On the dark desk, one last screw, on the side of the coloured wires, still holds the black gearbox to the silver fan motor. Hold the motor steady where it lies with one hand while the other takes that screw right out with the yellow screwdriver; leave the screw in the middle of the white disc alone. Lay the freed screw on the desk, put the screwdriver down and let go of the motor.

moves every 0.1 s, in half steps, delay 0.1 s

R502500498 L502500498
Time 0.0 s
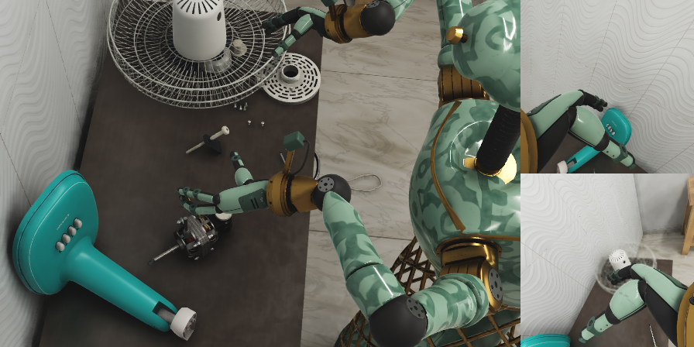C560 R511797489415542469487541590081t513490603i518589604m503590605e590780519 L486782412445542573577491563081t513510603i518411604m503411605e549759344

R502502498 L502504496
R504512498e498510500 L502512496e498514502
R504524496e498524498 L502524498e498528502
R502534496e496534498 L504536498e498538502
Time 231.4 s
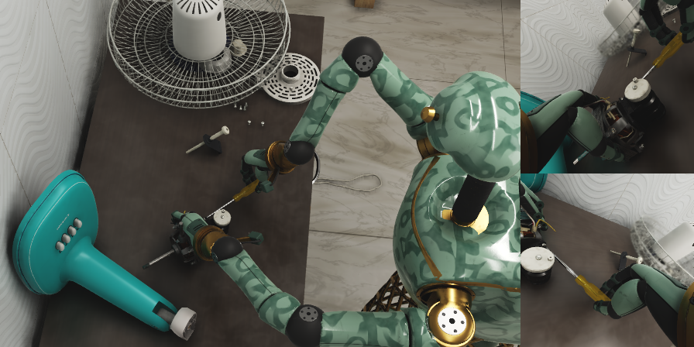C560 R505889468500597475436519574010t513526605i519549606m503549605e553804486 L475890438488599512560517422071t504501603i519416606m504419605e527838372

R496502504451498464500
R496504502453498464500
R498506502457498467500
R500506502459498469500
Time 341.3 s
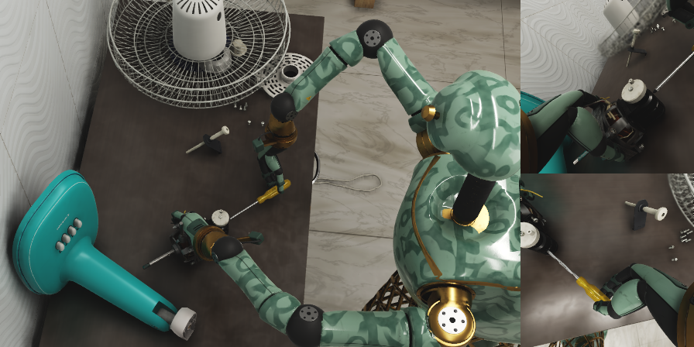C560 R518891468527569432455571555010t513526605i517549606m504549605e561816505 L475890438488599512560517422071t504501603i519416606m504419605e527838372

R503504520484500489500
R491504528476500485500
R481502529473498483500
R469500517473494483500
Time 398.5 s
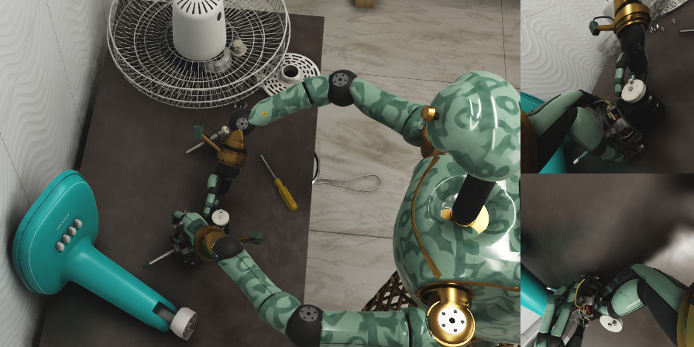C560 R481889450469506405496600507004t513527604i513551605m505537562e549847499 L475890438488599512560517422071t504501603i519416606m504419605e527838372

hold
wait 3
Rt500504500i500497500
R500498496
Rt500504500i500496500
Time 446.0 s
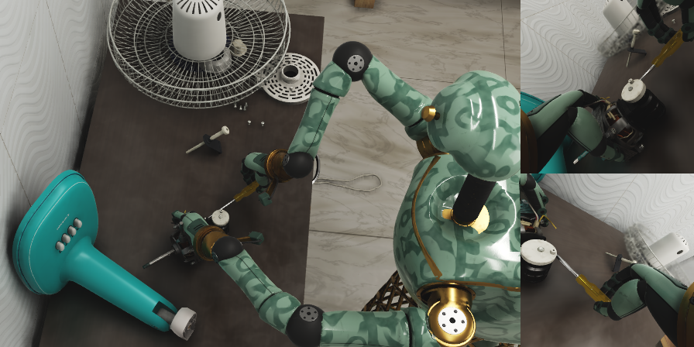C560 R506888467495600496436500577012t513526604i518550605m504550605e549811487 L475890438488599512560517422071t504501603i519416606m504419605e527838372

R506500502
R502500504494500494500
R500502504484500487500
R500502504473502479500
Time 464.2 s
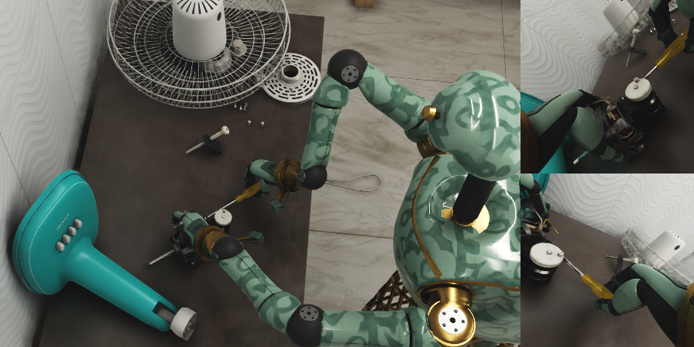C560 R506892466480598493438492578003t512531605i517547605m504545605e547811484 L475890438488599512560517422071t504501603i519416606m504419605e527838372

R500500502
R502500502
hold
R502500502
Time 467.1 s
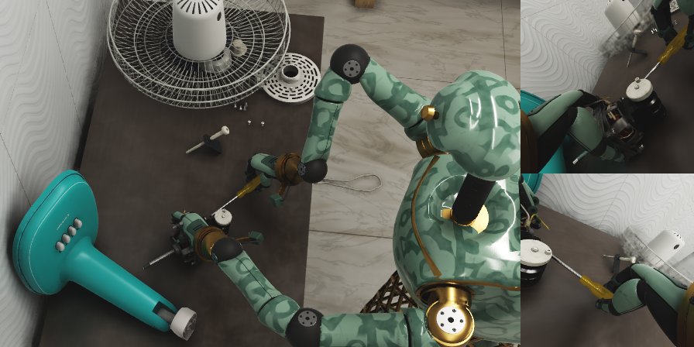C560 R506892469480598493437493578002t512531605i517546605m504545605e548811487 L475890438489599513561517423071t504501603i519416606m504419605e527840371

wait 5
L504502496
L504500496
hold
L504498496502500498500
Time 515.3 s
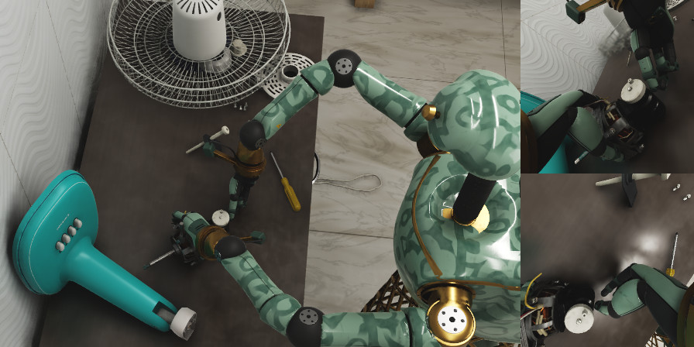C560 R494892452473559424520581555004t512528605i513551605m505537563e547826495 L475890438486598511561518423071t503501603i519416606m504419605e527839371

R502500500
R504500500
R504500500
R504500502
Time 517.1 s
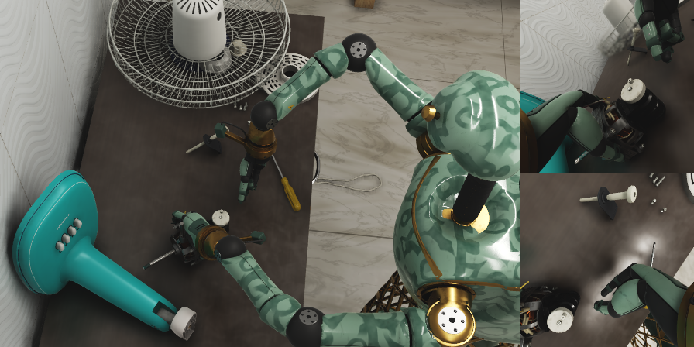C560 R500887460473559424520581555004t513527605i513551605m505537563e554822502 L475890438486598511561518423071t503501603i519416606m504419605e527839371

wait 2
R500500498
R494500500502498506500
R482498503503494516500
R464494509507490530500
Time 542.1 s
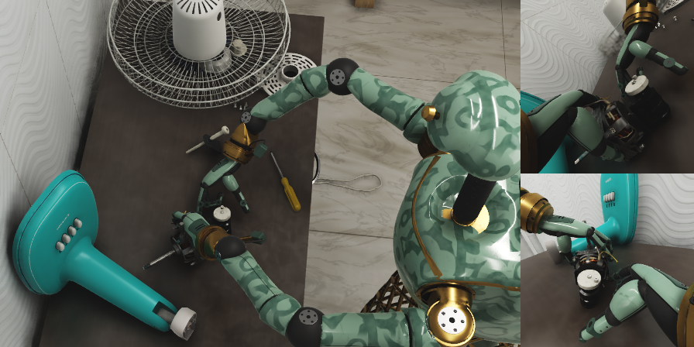C560 R489895454518564425402507482061t513489603i513589604m505537563e548837499 L475890437486598511561518423071t504501603i519416606m504419605e527839371

R497478516
R501460524
R507444526
R511440522
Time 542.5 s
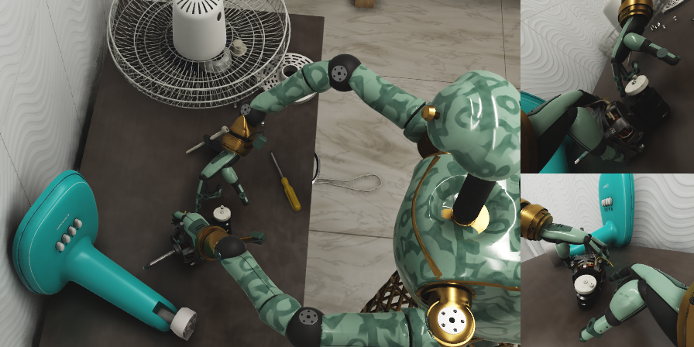C560 R489890458518564425402507482061t513489603i513589604m505537563e549834500 L475890437486598511561518423071t504501603i519416606m504419605e527839371

R511448516
R508470508
R504490500
hold
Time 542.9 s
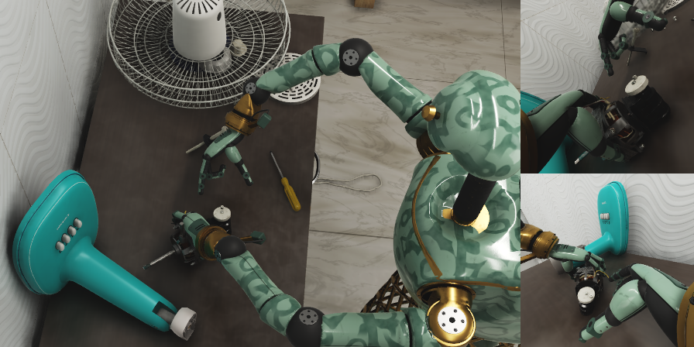C560 R490879462518564425402507482061t513489603i513589604m505537563e553826503 L475890437486598511561518423071t504501603i519416606m504419605e527839371

hold
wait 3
R500500498500502500500
R496496492498504498500
R489490484494508498500
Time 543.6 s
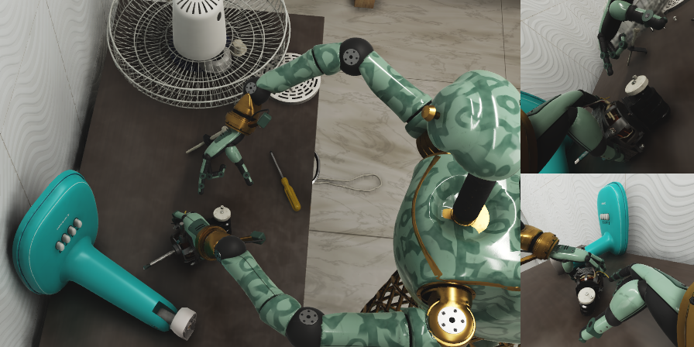C560 R490879462518563425402507483061t513489603i513589604m505537563e553826503 L475890437486598511561518423071t504501603i519416606m504419605e527839371

R479484475490516496500
R471480469486522492500e485488477
R463476463482528487500e481486471
R457474459479534483500e479486467
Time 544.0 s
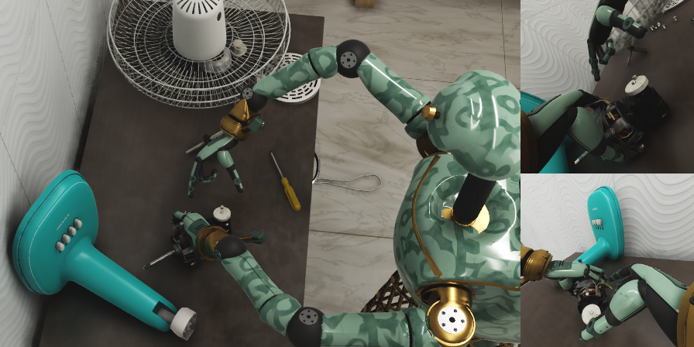C560 R484875456510556418401511495061t513489603i513589604m505537563e551825500 L475890437486598511561518423071t504501603i519416606m504419605e527839371

R453472456477540479500e479484463
R453476456475546475500e479482459
R455484459473552471500e481480455
R459492465473558467500e480478449
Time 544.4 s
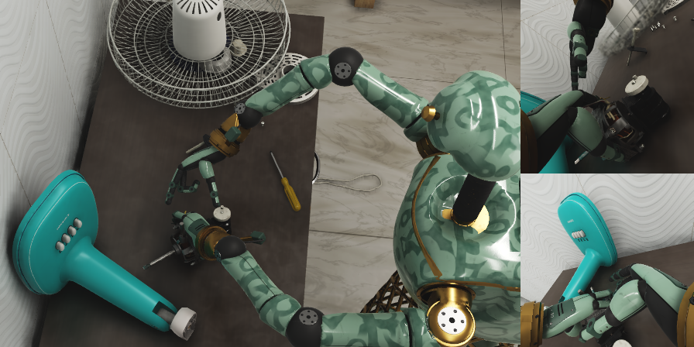C560 R473869446490539408407530522061t513489603i513589604m505537563e547821492 L475890437486598511561518423071t504501603i519416606m504419605e527839371

R465502471473564463500e482478443
R473514483475572457500
R484526505480582453500
R503538536486588452500
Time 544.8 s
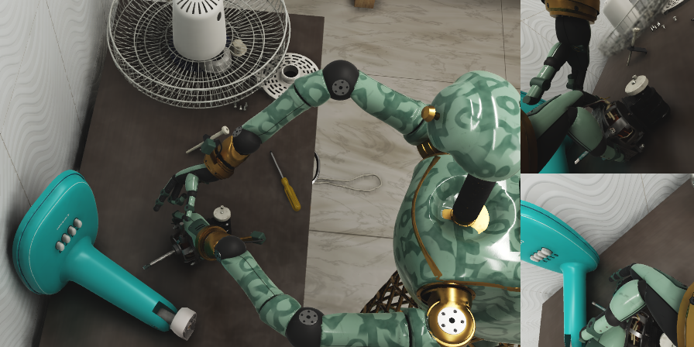C560 R465870442454530416442561554061t513489603i513589604m505537563e544815481 L475890437486598511561518423071t504501603i519416606m504419605e527839371

R526546555494584452500
R550546560502576450500e500500498
R570542556504568446500e500504510
R585536547504560444500e500506512
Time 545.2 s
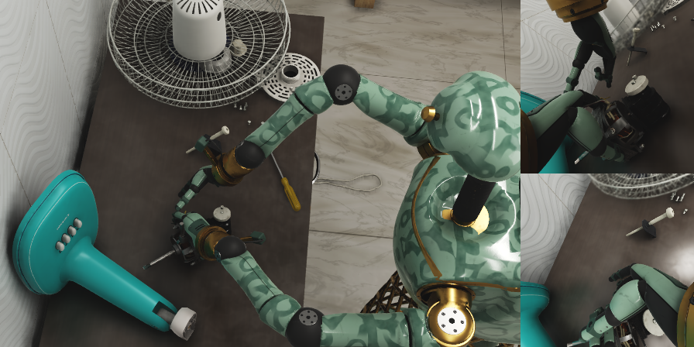C560 R471880455428551453508573568061t513489603i513589604m505537563e544813477 L475890437486598511561518423071t504501604i519416606m504419605e527839371

R597526535506554442500e500506510
R605516523508548440500e500508510
R608504516510540442500e500508508
R606492509510532444500e500506508
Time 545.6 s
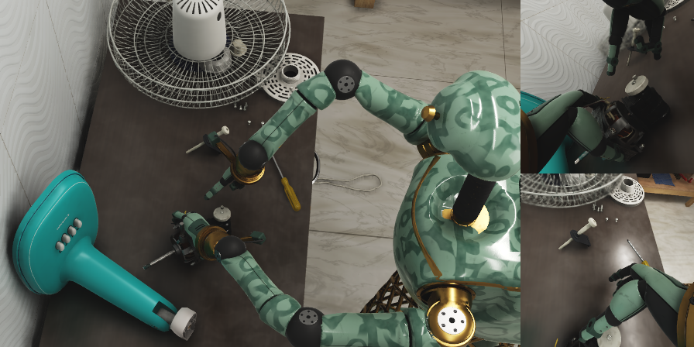C560 R493886463444581483562554557061t513489603i513589604m505537563e544813479 L475890437486598511561518423071t504501603i519416606m504419605e527839371

R598482505508524446500e500506508
R588476503508518450500e498506504
R576472500507514456500e498506504
R564472502507510462500e498506504
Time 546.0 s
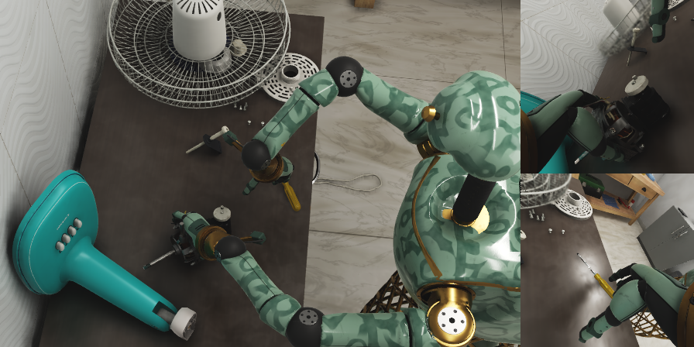C560 R514882465477597497586522546061t513489603i513589604m505537563e545813481 L475890437486598511561518423071t504501603i519416606m504419605e527839371

R550474502505506470500e498506502
R536478501503504478500e498506502
R524486501503502484500
R512494500
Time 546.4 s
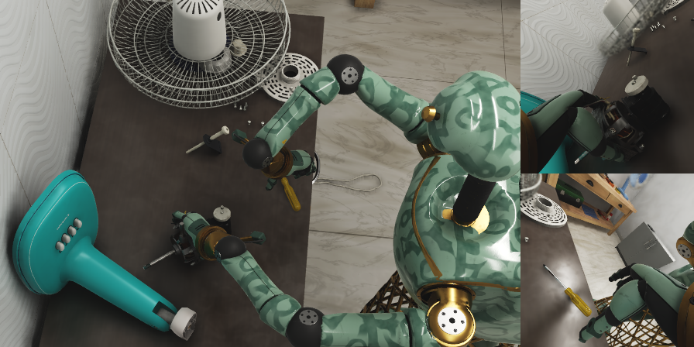C560 R525876465497600501590502543061t513489603i513589604m505537563e545813482 L475890437486598511561518423071t504501603i519416606m504419605e527839371

hold
R502500498
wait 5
Rm500500504
Ri502500500m499504519
Ri504500500m498523536
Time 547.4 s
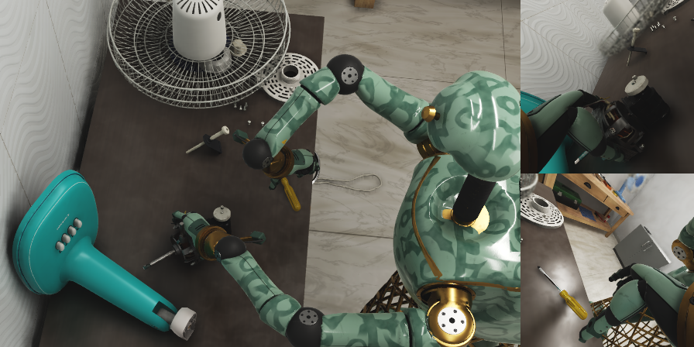C560 R526876465499600501590500543061t513489603i513589604m505537564e545813482 L475890437486598511561518423071t504501603i519416606m504419605e527839371

Ri504500501m499543537
Ri503499501m499548522
Ri501500500
Rm500515499
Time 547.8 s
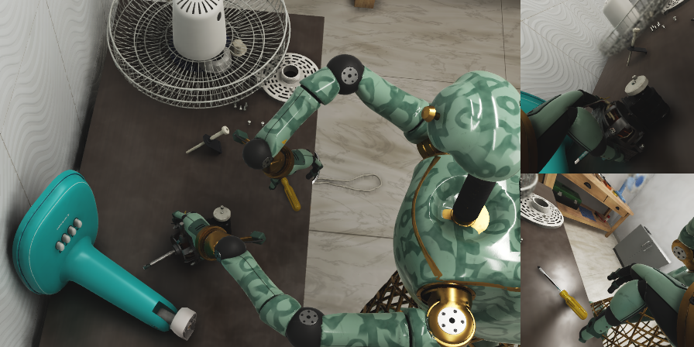C560 R526876465499600501590500543080t513489603i518589604m504574606e545813482 L475890437486598511561518423071t504501603i519416606m504419605e527839371

Ri500501500m500505499
hold
hold
hold
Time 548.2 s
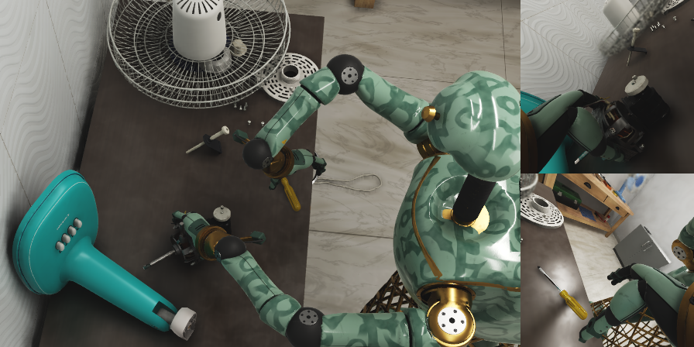C560 R526876465499600501590500543081t513489603i518590604m503589605e545813482 L475890437486598511561518423071t504501603i519416606m504419605e527839371

hold
R500506500t500513501i500492501m500492500
R500512500500502500500t500517501i500488501m500488500
R502516500500504500500i500487501m500488500
R502520500502504500500t500512500i500489500m500488500
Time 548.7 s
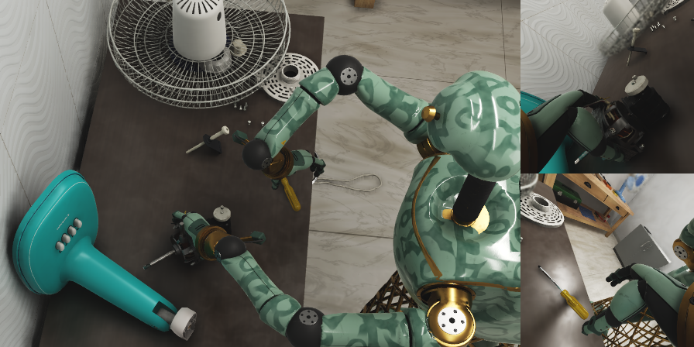C560 R526877465499600501591500542070t513500605i518581605m503582605e545813482 L475890437486598511561518423071t504501603i519416606m504419605e527839371

R502524500500504500500t500507500i500489500m500488500
R502524500500504500500t500507500i500490500m500489500
R502522500500504500500t500505500i500495500m500495500
R500524500500504500500m500499500
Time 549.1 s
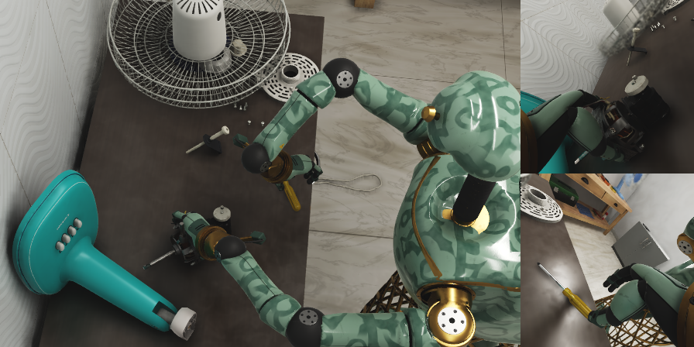C560 R526882466499600502592500539044t513511604i518568606m503568605e544816482 L475890437486598511561518423071t504501603i519416606m504419605e527839371

R500524500500504500500t501517497i500489498m500495499
R502524498500504500500t500505499i500495499m500497499
R502526498t501517496i500488497m500492498
R502528500t499492502i500505501m500501501
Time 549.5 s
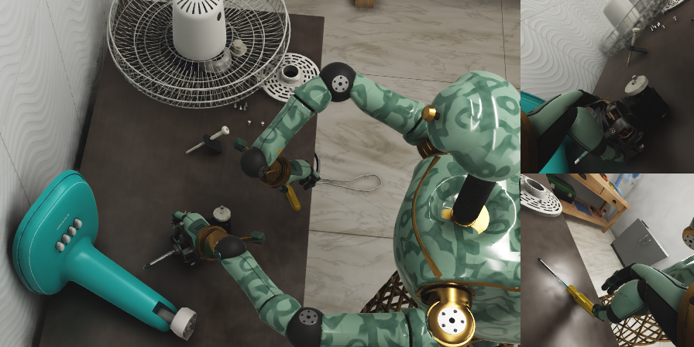C560 R526887466500600502593500536026t513522603i518559604m503563605e543819482 L475890437486598511561518423071t504501603i519416606m504419605e527839371

R502528500t499491502
R500526498
R500522498t500495500
R502516500
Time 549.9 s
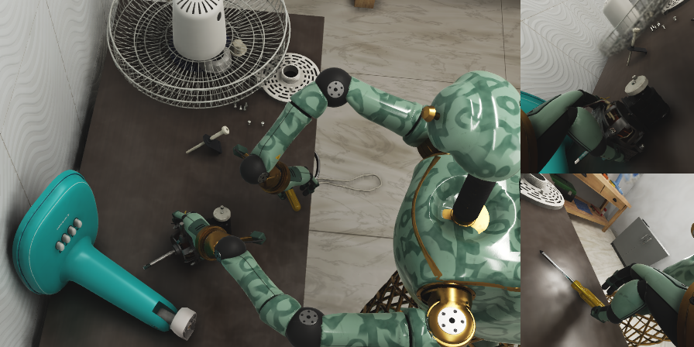C560 R526893466500600502593500536034t512516605i518563605m503564606e541822481 L475890437486598511561518423071t504501603i519416606m504419605e527839371

R502508500
hold
hold
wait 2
R502508500
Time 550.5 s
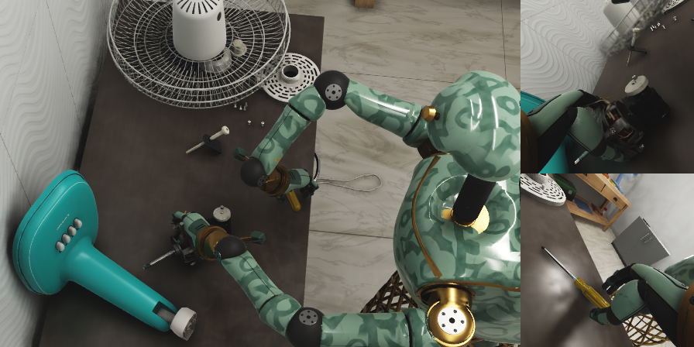C560 R526895466500600501593500536037t512515604i518564605m503564606e541824481 L475890437486598511561518423071t504501603i519416606m504419605e527839371

R502516500
R500516498
R500512498
R502506498
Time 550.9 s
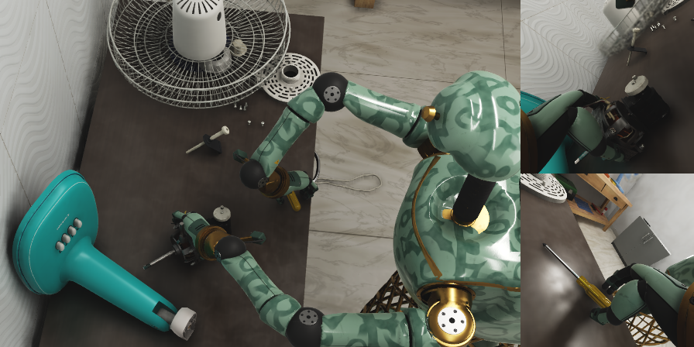C560 R526898466500600501593500536037t512515604i518564605m503564606e540825481 L475890437486598511561518423071t504501603i519416606m504419605e527839371

hold
hold
hold
Rt500506500i500495500m500494500
hold
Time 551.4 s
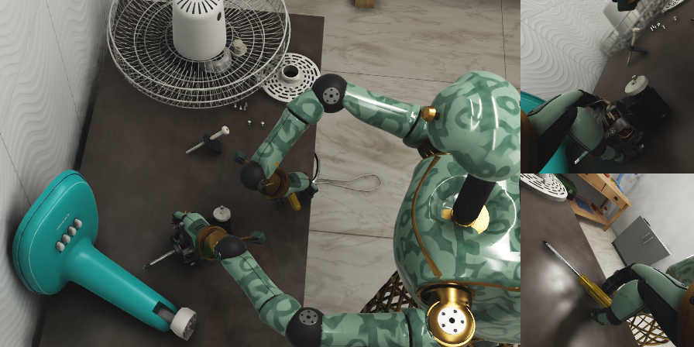C560 R526899466500600502593500536037t512515604i518564605m503564606e540826481 L475890437486598511561518423071t504501603i519416606m504419605e527839371

Ri500495500m500494500
Rt500504500i500494500m500494500
Rt500504500i500494500m500494500
Rt500504500i500494500m500494500
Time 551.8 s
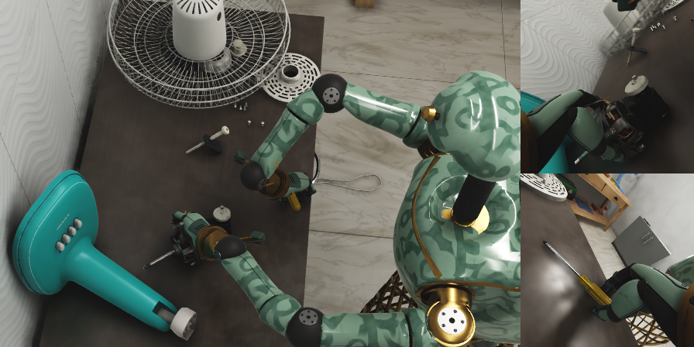C560 R526899466500600501593500536023t513521604i518557606m504556606e540826481 L475890437486598511561518423071t504501603i519416606m504419605e527839371

Rt500504500i500494500m500494500
Rt500504500i500494500m500494500
Rt500501500i500497500m500499500
R500500500t500505499i500497499m500499499
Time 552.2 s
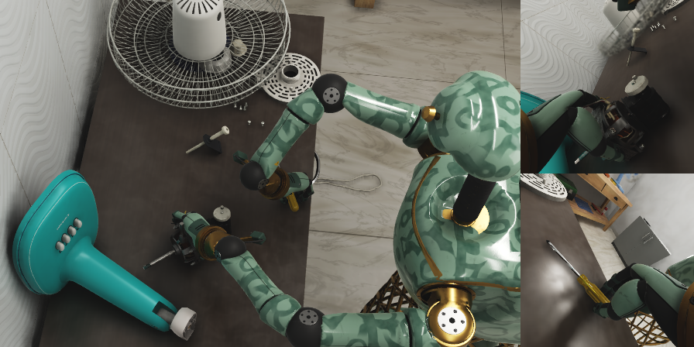C560 R526898466500600501593500536015t513523605i518551606m503550606e540826481 L475890437486598511561518423071t504501603i519416606m504419605e527839371

Rt501511497i500495498m500498498
Rt501514496i500493497m500496498
hold
Rt501513496i499492497m500494498
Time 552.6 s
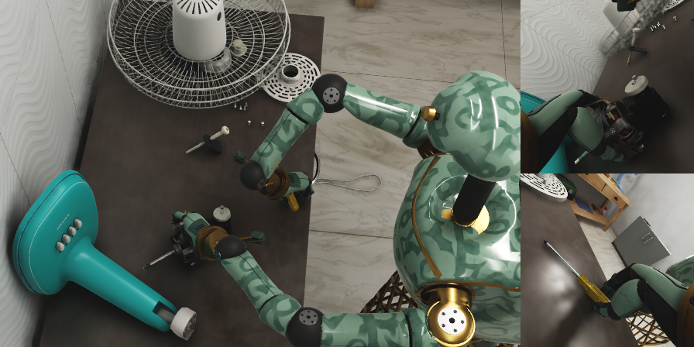C560 R526899466500600501593500536013t513525604i518550605m503550605e540826481 L475890437486598511561518423071t504501603i519416606m504419605e527839371

hold
hold
hold
hold
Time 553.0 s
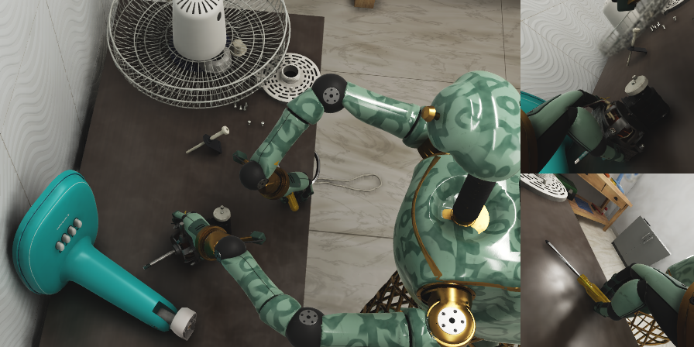C560 R526898466500600501593500536012t513525604i517550605m503549605e540826481 L475890437486598511561518423071t504501603i519416606m504419605e527839371

hold
hold
R502500500
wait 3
R502494500
R502486500498496500500
R502478500498492500500
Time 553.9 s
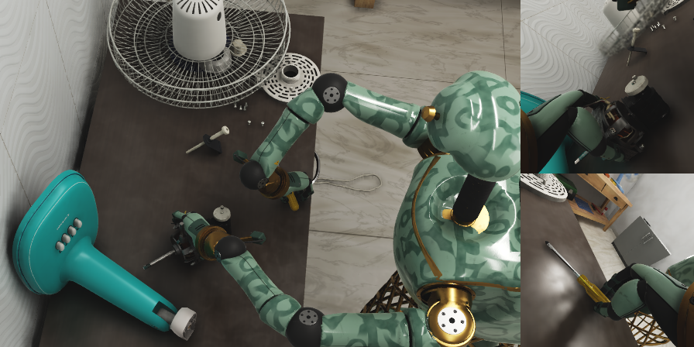C560 R526898466500600501593500536012t513525604i517550605m503549605e540825481 L475890437486598511561518423071t504501603i519416606m504419605e527839371

R500474500496488500500
R496478504494480500500
R494486508492472500500
R492490510490468500500
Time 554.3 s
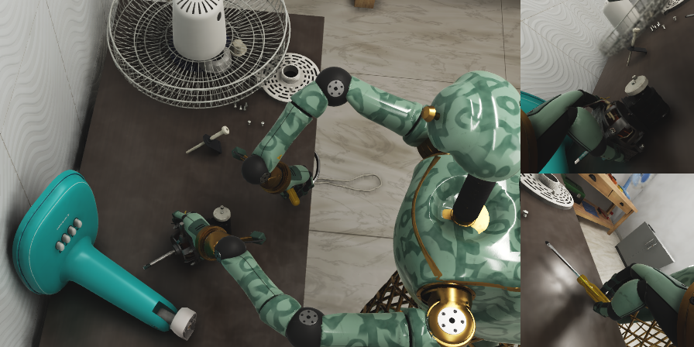C560 R525893466500600498589501545012t513525604i517550605m503549605e542822482 L475890437486598511561518423071t504501603i519416606m504419605e527839371

R490492512490466500500
R490492512490466500500
R490492512488466500500
R490492512488464500500
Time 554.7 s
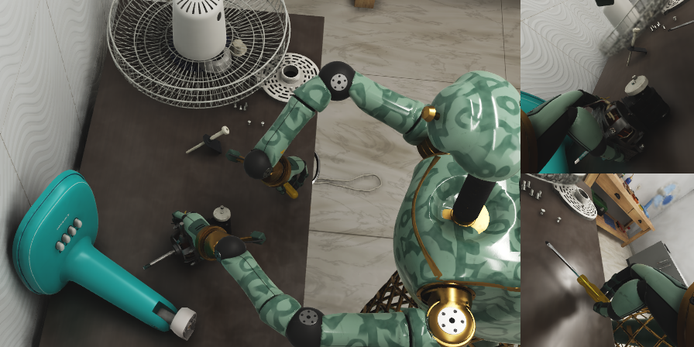C560 R523891469501600490575505566012t513525604i517550605m503549605e543820484 L475890437486598511561518423071t504501603i519416606m504419605e527839371

R490494512490464500500
R490494512490466500500
R490492512490466500500
R490492512490464500500
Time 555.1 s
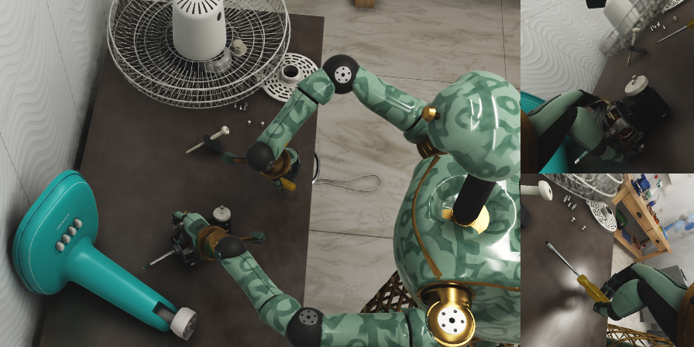C560 R521889471506598482555512583012t513525604i517550605m503549605e545819487 L475890437486598511561518423071t504501603i519416606m504419605e527839371

R488494510488466500500
R488494510488466500500
R490494512490466500500
R490498512490464500500
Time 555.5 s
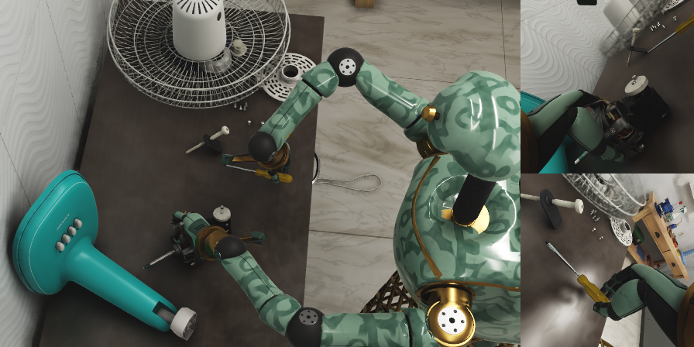C560 R518888474512596476531520593012t513525604i517550605m503549605e547818491 L475890437486598511561518423071t504501603i519416606m504419605e527839371

R488502512488464500500
R488504512488466500500
R488506510490466502500
R488506510490466502500
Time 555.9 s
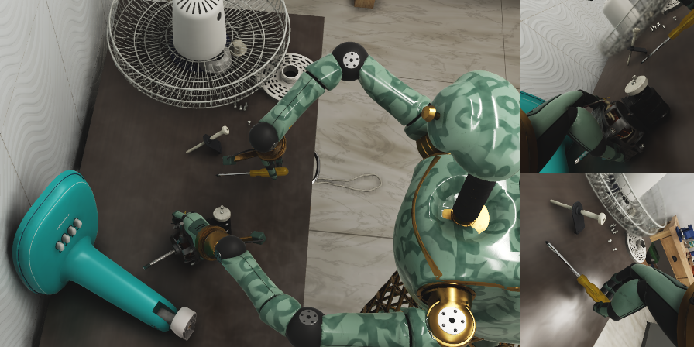C560 R516888476520594472505528596012t513525604i517550605m503549605e549819494 L475890437486598511561518423071t504501603i519416606m504419605e527839371

R488506512490466500500
R488506512490466500500
R488506512488464500500
R488506510488464500500
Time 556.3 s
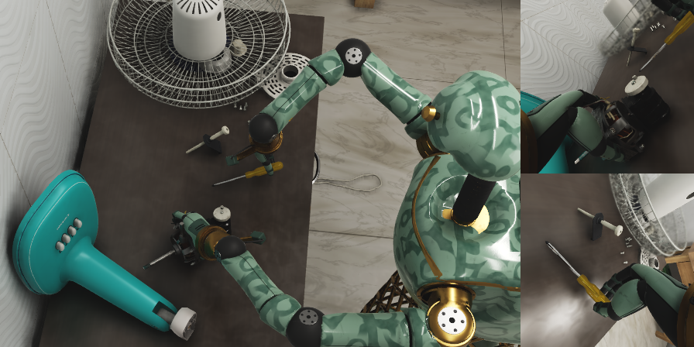C560 R513889479527592470480535591012t513525604i517550605m503549605e551820498 L475890437486598511561518423071t504501603i519416606m504419605e527839371

R488506510490466500500
R488506510490466500500
R488508510488464500500
R492510508488464500500
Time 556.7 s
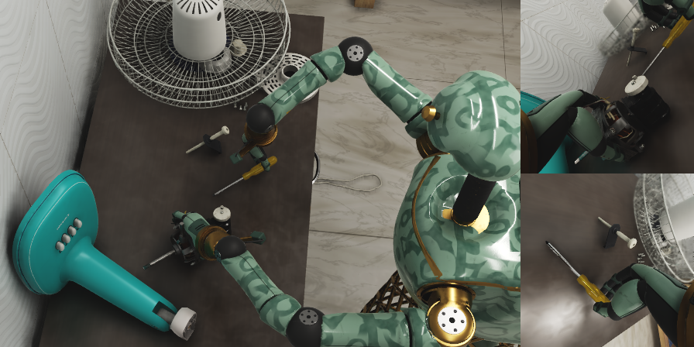C560 R510890482536589471457543579012t513525604i517550605m503549605e552823500 L475890437486598511561518423071t504501603i519416606m504419605e527839371

R494510504490466500500
R496510500492474500500
R500508498494482502500
R502504498498490502500
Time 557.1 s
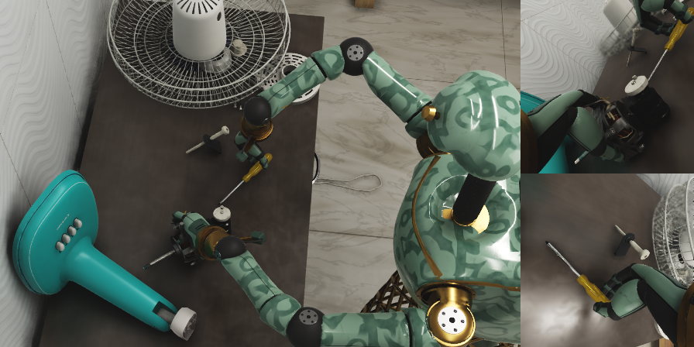C560 R508893483543586474440549563012t513525604i517550605m503549605e553825502 L475890437486598511561518423071t504501603i519416606m504419605e527839371

R502502500500496500500
hold
R500500498
hold
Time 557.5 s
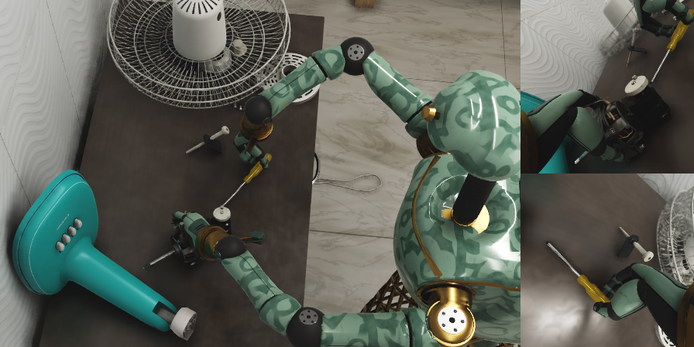C560 R508893483544586475437550559012t513525604i517550605m503549605e553826503 L475890437486598511561518423071t503501603i519416606m504419605e527839371

hold
R502500498
hold
R500500498t500514496m501496499
R492506492498496502500
R484512485496492502500
R477510477496488502500
